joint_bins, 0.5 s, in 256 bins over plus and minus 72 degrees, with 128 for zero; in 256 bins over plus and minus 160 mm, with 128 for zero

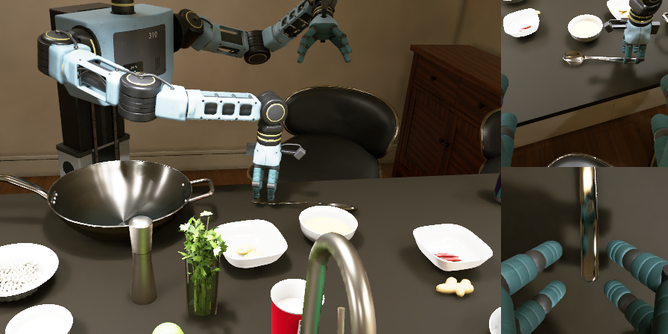R joints 80 6 -88 56 -98 85 -65, 558 -19 37, -1 0 -100, 43 -90 0, 33, tips 18 -25 131, 19 24 131, -19 24 131, -19 -24 131. L joints 43 62 -6 96 -74 85 -130, 523 308 324, 45 -70 -55, -87 -49 -8, 112, tips 19 66 131, 19 -66 131, -19 -66 131, -19 66 131. Torso joints 767. Camera 1180 -1054 671, -49 76 -43, 83 56 5

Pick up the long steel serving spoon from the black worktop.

126 127 127 126 127 126 127 75 128 128 128 128 128 128 128 128 128 128 128 128 128 128 128 128 128 128 128 255 128 128 128 128 128 128 128 128 128 128 128 128 128
